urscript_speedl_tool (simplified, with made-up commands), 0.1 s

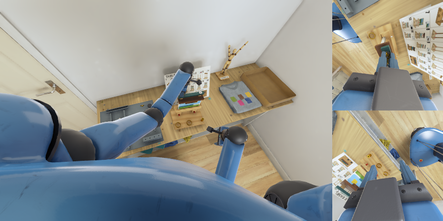R 309 704 205, 8 97 24, -22 25 -94, 66. L 110 678 504, 0 100 0, 30 0 96, 12. Base. Camera 1734, 0 88 48, 100 0 0

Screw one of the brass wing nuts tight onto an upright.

right: speedl(in_tool([0.000, 0.000, 0.000, 0.00, 0.00, 0.00]), a=5)
right: rq_move(75)
left: speedl(in_tool([0.000, 0.000, 0.000, -0.03, -0.03, 2.01]), a=5)
left: rq_move(255)
set_base([0.000, 0.000, 0.00])
